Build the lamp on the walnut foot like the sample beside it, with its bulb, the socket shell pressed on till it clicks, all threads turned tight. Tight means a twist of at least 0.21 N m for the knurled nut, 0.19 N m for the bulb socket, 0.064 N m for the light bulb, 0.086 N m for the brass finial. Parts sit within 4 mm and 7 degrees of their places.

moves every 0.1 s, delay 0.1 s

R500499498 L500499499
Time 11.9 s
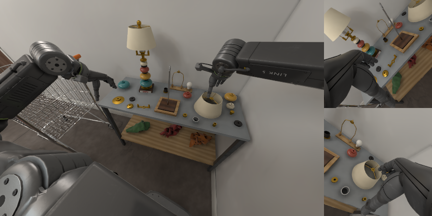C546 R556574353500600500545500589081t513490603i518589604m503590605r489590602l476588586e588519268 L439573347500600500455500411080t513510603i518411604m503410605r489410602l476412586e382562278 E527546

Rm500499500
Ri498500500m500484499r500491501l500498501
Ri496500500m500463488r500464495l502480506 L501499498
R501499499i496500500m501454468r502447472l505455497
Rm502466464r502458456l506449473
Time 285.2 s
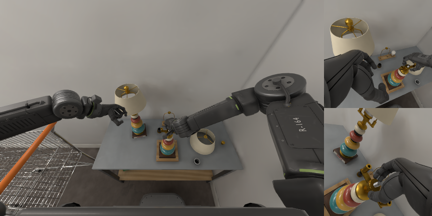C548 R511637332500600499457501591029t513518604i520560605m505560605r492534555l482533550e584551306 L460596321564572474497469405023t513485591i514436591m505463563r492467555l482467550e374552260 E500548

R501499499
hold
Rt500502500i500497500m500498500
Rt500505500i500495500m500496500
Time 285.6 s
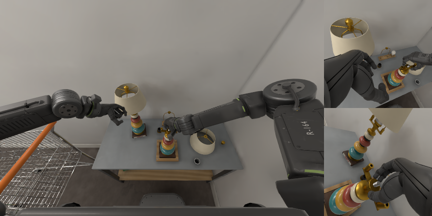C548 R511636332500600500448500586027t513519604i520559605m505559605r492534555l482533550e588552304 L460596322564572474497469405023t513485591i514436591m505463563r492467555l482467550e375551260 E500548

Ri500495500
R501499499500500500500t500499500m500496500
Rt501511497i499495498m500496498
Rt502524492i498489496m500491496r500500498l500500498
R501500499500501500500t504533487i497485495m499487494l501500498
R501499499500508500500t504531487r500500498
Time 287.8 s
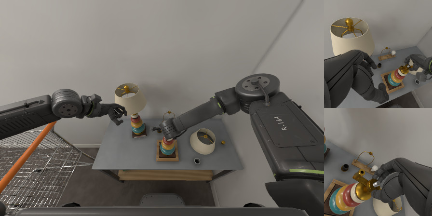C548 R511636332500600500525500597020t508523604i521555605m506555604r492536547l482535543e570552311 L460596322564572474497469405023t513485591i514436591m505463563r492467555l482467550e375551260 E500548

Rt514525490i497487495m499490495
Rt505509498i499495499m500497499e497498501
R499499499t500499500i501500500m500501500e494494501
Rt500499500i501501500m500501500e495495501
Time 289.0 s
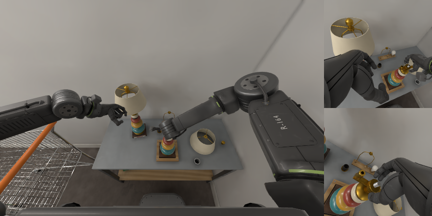C548 R511636332500600500525500597033t512516605i520562606m506562606r492534552l482533547e569551311 L460596322564572474497469405023t513485591i514436591m505463563r492467555l482467550e375551260 E500548

Rt501501500r500500502l501500503
hold
Rr500500502l500500501
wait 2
R501499499500492500500t500502500i500499500m500499500e498489500
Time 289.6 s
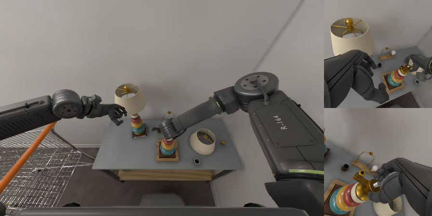C548 R511636332500600500525500597032t513517605i520562606m506561606r492534555l482533550e569551311 L460596322564572474497469405023t513485591i514436591m505463563r492467555l482467550e375551260 E500548

R501499499500483500500
R502499499500471500500i500499500
R502500499500462500500e526491493
R502500499500457500500e539503489
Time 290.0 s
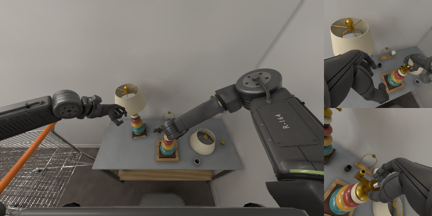C548 R511637332500600500507500600030t513518605i520560606m506560606r492534555l482533550e572547310 L460597321564572474497469405023t513485591i514436591m505463563r492467555l482467550e375552260 E500548

R502500498500455501500e544511486
R502499498501459501500e542516485
R502499499501466501500e536516486
R501499500501478501500
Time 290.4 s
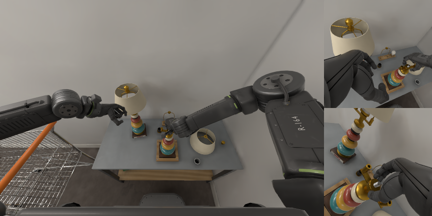C548 R511636332500600500461500592029t513518605i520560606m506560606r492534555l482533550e584550306 L460596322564572474497469405023t513485591i514436591m505463563r492467555l482467550e375551260 E500548

hold
hold
Rt500503500i500497500m500496500
Rt500506500i500494500m500494500
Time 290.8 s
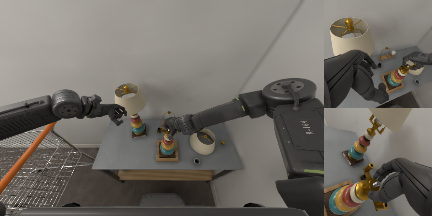C548 R511636332500600500449500586029t513518605i520560606m506560606r492534555l482533550e587552305 L460596322564572474497469405023t513485591i514436591m505463563r492467555l482467550e375551260 E500548

R501500498500500500500t500501500i500494500m500494500
Ri500494500m500494500
Rt501516496i499493498m499493497r500500499l500500499
Rt503530489i498487495m499487493r500500497l500500498
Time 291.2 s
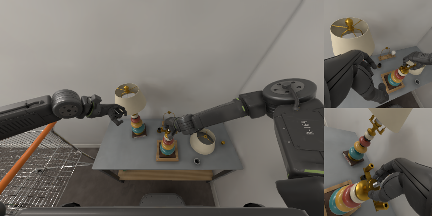C548 R511636332500600500448500586024t512519605i520556606m506555607r492534555l482533550e587552305 L460596322564572474497469405023t513485591i514436591m505463563r492467555l482467550e375551260 E500548

R501500498500501500500t505540481i497482492m499482490
R501499499500508500500t505538482r500500498l501500498
R501499499500517500500r500500498l501501498
R501499499500528500500r500500498
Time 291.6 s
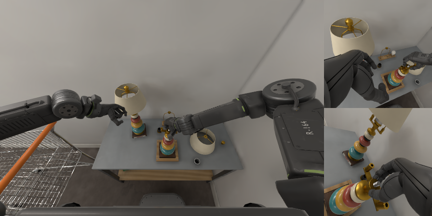C548 R511636332500600500452500588021t512522604i520555605m506555605r492534552l482533548e587553305 L460596321564572474497469405023t513485591i514436591m505463563r492467555l482467550e375551260 E500548

R501499499500537500500r500500498l500500498
R501499499500544500500e475514510
R502499499500546500500t511537482r500500498l500500498e462500514
R502499499500541500500e460490514
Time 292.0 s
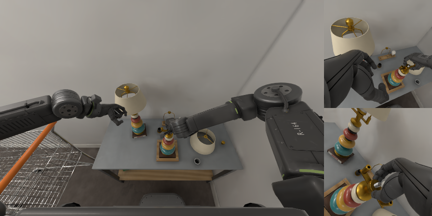C548 R511636332500600499488500599019t504523603i520553605m507556605r492534550l482533546e580557308 L460596322564572474497469405023t513485591i514436591m505463563r492467555l482467550e375551260 E500548

R502499499501534499500t518536483i498486495m497479490r500501498l500501498e460482513
R502499498501522499500t520536482i498485494
R503498498t522535482i497485494m495479489
R502498498500505500500
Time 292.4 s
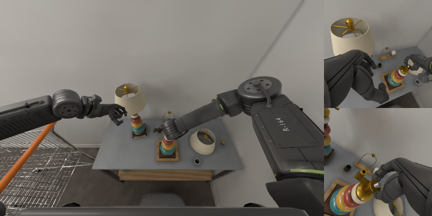C548 R511636332500600500523500597017t501525603i522552604m510556605r492535548l482534543e571553310 L460596321564572474497469405023t513485591i514436591m505463563r492467555l482467550e375551260 E500548

Rt523535482i495485494m494478489r499501499l500501499
hold
Rt522535481i496482492m497480490
hold
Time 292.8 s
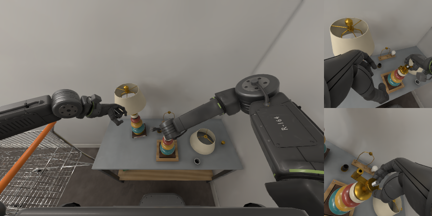C548 R511636331500600500525500597010t512527603i520555605m507546601r491535547l482535543e570553311 L460596321564572474497469405023t513485591i514436591m505463563r492467555l482467550e374551260 E500548

Rt501524487i498483494m499496500r500501500
Rt498515493
Rt499513493m500500502
Rt499505498i497492497m500505503r500500501l500500501e497497501
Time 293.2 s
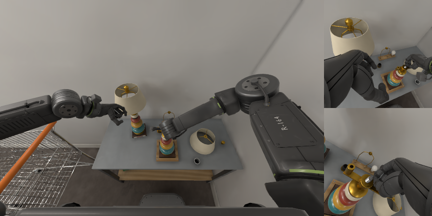C548 R511636332500600500526500597000t516545598i521548604m505536598r491536547l482535543e570553311 L460596322564572474497469405023t513485591i514436591m505463563r492467555l482467550e375551260 E500548

R500500498500500500500t498487504i498504500m501516505r500500503l501498505e494494501
Rt497474506i500512501m501524506r500498507l500499505e495494501
R499499498t497471507i501512501m501521505r500499504l501498505
Rt499470506i500509501l500499503
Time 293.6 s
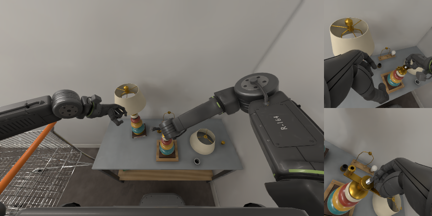C548 R511636332500600501526499596005t512537599i520555605m505555604r492535552l482534547e569551311 L460596321564572474497469405023t513485591i514436591m505463563r492467555l482467550e374552260 E500548

Rt501471505r500500502l500499502
Rt503472502
R498503497t505477501
Rt507481500
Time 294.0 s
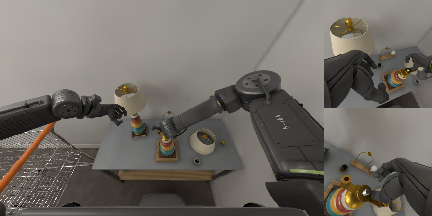C548 R511635332500600500526500597034t508515603i520561605m506562605r492535554l482533550e569550311 L460596321564572474497469405023t513485591i514436591m505463563r492467555l482467550e374551260 E500548

Rt509485500r500499501
Rt510488501
Rt510490501
Rt510492501
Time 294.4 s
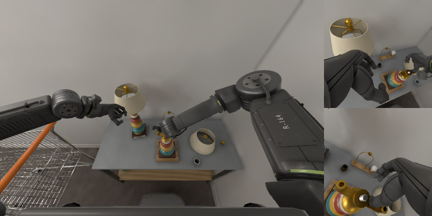C548 R511635332500600500526500597039t509510604i520561605m506562605r492534555l482533550e569550311 L460596322564572474497469405023t513485591i514436591m505463563r492467555l482467550e374551260 E500548

Rt510494501
Rt510494501
Rt509495501
Rt509494501
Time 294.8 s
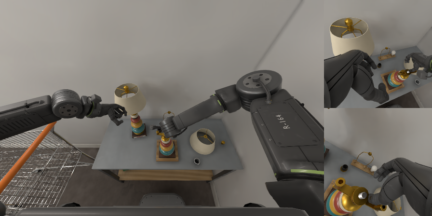C548 R511635332500600499526501597035t512514604i520561605m506562605r492534555l482533550e569550311 L460596322564572474497469405023t513485591i514436591m505463563r492467555l482467550e374551260 E500548

Rt508493501
hold
hold
hold
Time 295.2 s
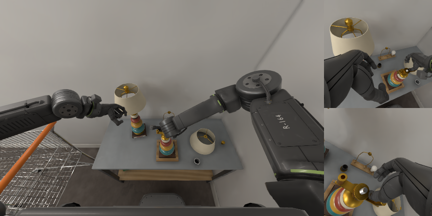C548 R511635332500600500526500597029t514520604i520561605m506562605r492534555l482533550e569550311 L460596322564572474497469405023t513485591i514436591m505463563r492467555l482467550e374551260 E500548

Rt506487501
hold
Rt505486501
hold
